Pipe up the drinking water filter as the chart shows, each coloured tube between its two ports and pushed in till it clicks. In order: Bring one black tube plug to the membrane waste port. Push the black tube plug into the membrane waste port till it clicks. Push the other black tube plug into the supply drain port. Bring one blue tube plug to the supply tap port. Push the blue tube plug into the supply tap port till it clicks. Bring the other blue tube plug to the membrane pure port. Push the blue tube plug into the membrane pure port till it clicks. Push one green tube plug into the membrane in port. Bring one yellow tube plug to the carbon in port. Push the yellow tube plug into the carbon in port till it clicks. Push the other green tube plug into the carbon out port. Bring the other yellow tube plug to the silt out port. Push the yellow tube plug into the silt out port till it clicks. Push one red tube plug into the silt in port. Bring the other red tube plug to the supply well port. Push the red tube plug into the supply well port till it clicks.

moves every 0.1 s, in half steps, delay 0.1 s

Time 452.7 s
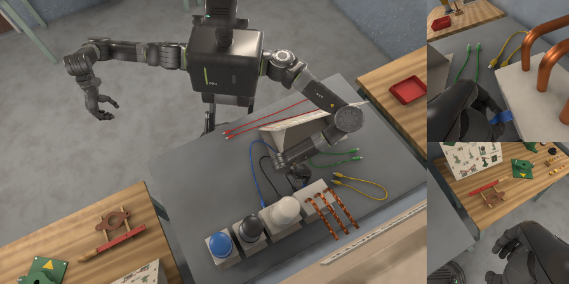C565 R392717392545588514447539424028t515525624i521569625m504568625r488569622l472571610e371709467 L589796333513592464410496457001t511461622i515437626m506455562r490458556l478459551e613707365

L508500499
L505498503
L503498506
L503500506
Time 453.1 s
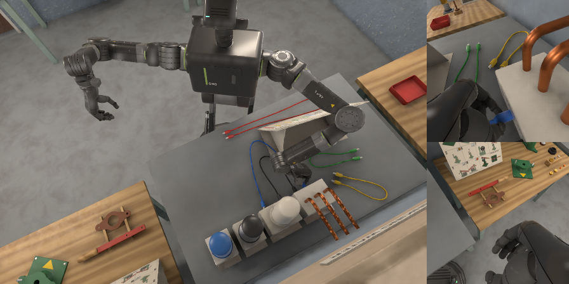C565 R392717391545588514447539424028t515525624i521569625m504568625r488569622l472571610e371709467 L589796334513592462409495458001t512462622i515437626m506455562r490458556l478459551e614707366

hold
hold
Lt503480492i504524491
Lt499500500i500500501
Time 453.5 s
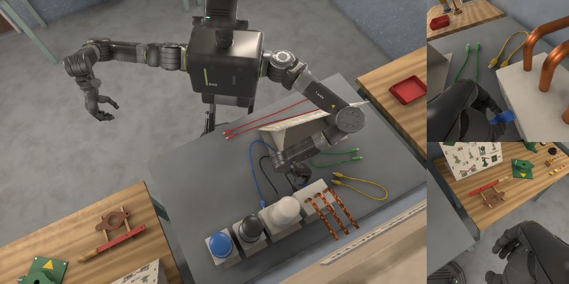C565 R392717391545588514447539424028t515525624i521569625m504568625r488569622l472571610e371709467 L589796334513592462409495458001t513462623i515438626m506455562r490458556l478459551e614707366

Lt500501500i500499500
Lt500500499i500498499
Lt500500499i500498499
Lt500501499i500497500
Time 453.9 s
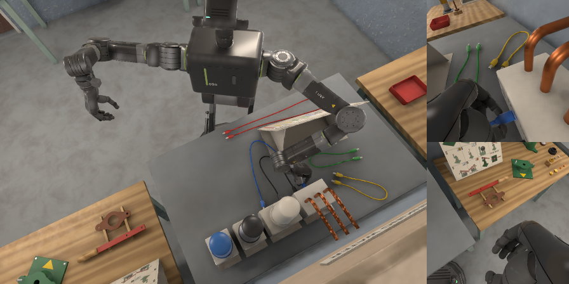C565 R393717391545588514447539424028t515525624i521569625m504568625r488569622l472571610e371709467 L589797334513592462409495458006t513466623i515436625m506455562r490458556l478459551e615707366

L502498500t501508500i500494500m500501504r500500503l500501503
Lt502510501i500497500r500501504
Lt502508501m500501508r500502507l501502504
Lt501502501m500501507l501501505
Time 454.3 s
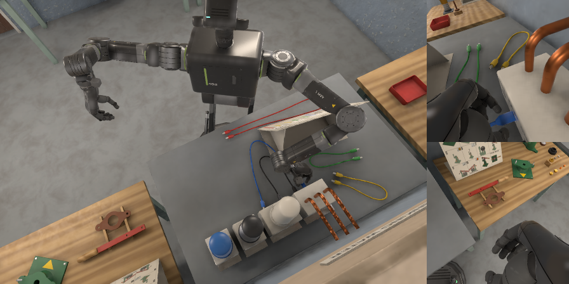C565 R393717391545588514447539424028t515525624i521569625m504568625r488569622l472571610e371709467 L589796334513592462409495458015t514474624i515431625m506456566r490459559l478460554e615707366

L500488500m500502504r500500504
L500468502m500500503r500500502
L493446505m500500502r500500502l500500502
L481432505500502498500
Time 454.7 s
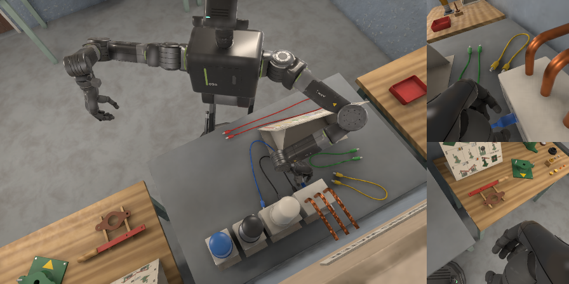C565 R393717391545588514447539424028t515525624i521569625m504568625r488569622l472571610e371709467 L589793335513592462409495458015t515475624i515431625m506457572r490460564l479461558e616706367

L459430499499504496500m500499502
L438432485499508494500
L420440474497512494500e439468452
L409450469495512493500
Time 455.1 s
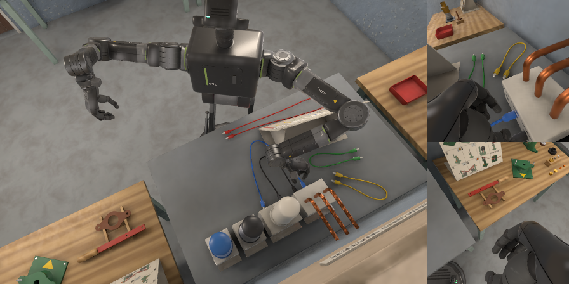C565 R393717392545588514447539424028t515525624i521569625m504568625r488569622l472571610e371709467 L580779334513591461408497462016t515475624i515431625m506456574r490460566l478461560e614701366

L403466469495514493500
L401486471495514493500
L402508473493516495500
L404528476491516495500
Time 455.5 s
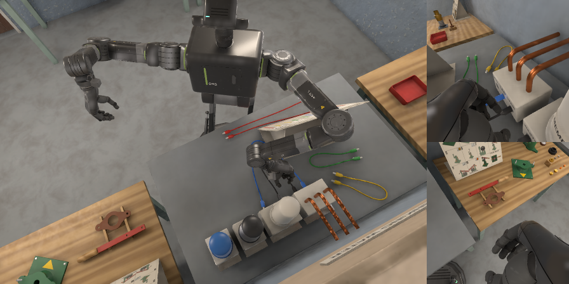C565 R392717391545588514447539424028t515525624i521569625m504568625r488569622l472571610e371709467 L561774328514589456405501470016t515475624i515431625m506456574r490460566l478461560e598697355

L413548477491516497500
L421564478489518498500
L438566481490518500500
L457556485490516502500
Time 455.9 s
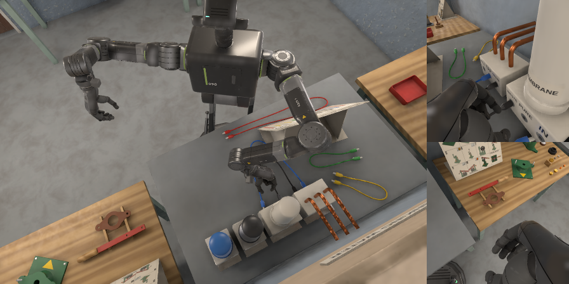C565 R392717391545588514447539424028t515525624i521569625m504568625r488569622l472571610e371709467 L544784323511586449402502481016t515475624i515431625m506456574r490460566l478461560e580704348

L478536492
L493516497
L502502498498502500500
hold
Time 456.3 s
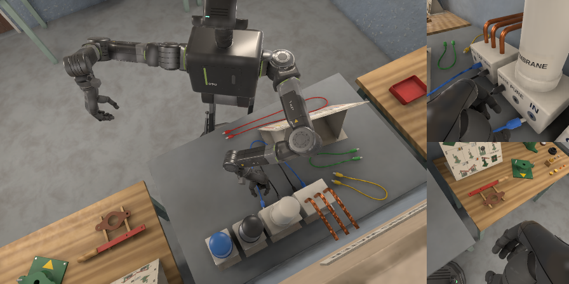C565 R392717391545588514447539424028t515525624i521569625m504568625r488569622l472571610e371709467 L539790321508584446401500486016t515475624i515431625m506456574r490460566l478461560e573709347

hold
hold
L502500502
L505510495
L512530486
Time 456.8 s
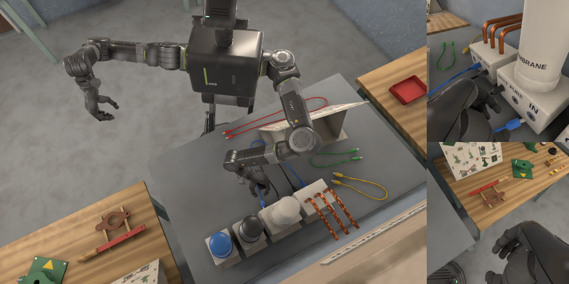C565 R392717391545588514447539424028t515525624i521569625m504568625r488569622l472571610e371709467 L540790321507584446401500487016t515475624i515431625m506456574r490460566l478461560e573709347

L516546477500498500500
L519552472
L516546475500498500500
L511540482
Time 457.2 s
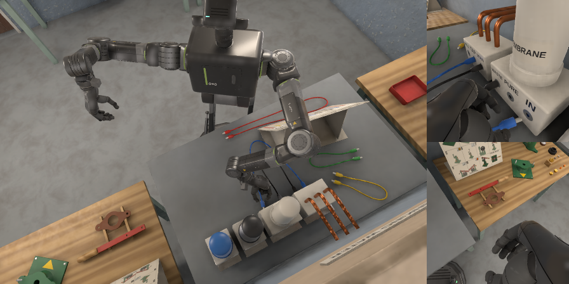C565 R392717391545588514447539424028t515525624i521569625m504568625r488569622l472571610e371709467 L542799317508584446401500486016t515475624i515431625m506456574r490460566l478461560e573714347

L505530491
L502522498
L502514500
hold
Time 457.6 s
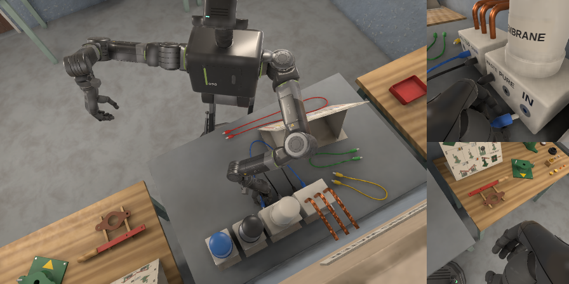C565 R392717391545588514447539424028t515525624i521569625m504568625r488569622l472571610e371709467 L543804315508583446401501486015t516474624i515431625m506456574r490460566l478461560e571718347

hold
hold
Lt499496500i500505500
hold
L502506500
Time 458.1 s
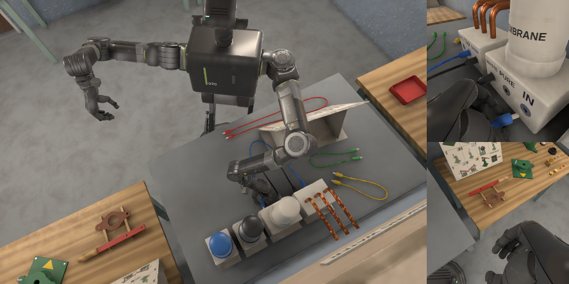C565 R392717392545588514447539424028t515525624i521569625m504568625r488569622l472571610e371709467 L543804315508583445401500486014t516474624i515433626m506456574r490460566l478461560e571718347

Lt499496500i500506500
Lt499496500
Lt499496500i500507500
Lt499496500i501508499
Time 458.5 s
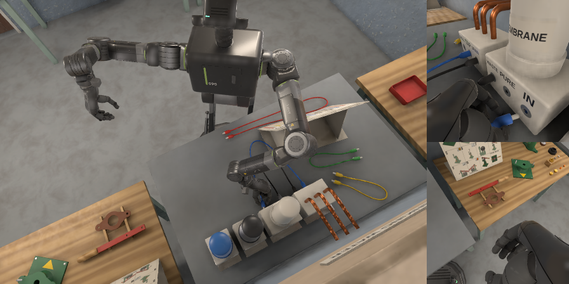C565 R393717392545588514447539424028t515525624i521569625m504568625r488569622l472571610e371709467 L543804315509583445401501485008t516469624i516436626m506456574r490460566l478461560e571718347

Lt499496500i501509499
Lt499495500
Lt500486495i502519493m500500498r500500499l501500499
Lt503471486i506534483m500500497r500500497l501500497
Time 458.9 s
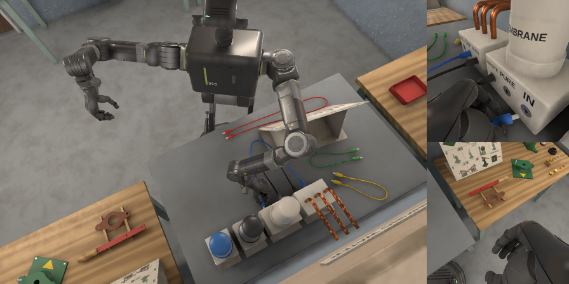C565 R392717392545588514447539424028t515525624i521569625m504568625r488569622l472571610e371709467 L543804315509583445401501485004t516466625i516439627m506456574r490460566l478461560e571718347

Lt505459476i509544472m500500497
Li509541474m500500497r500500497l501500497
Lt505459477i509542474m500500497r500500497l501499497
Li509542473m500500497
